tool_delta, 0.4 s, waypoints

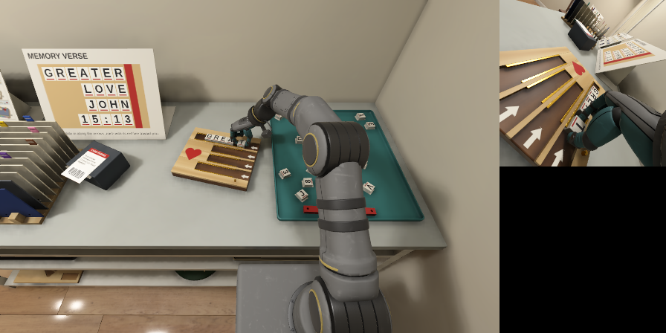R -30 594 558, 0 100 0, -97 0 24, 15, tips 13 19 105, 13 56 105, 6 38 53. Base. Head 0 53. Camera 633, 0 80 61, 100 0 0

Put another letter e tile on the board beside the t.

R488493470500500500508t500495500i500507500m500500505 B500500500
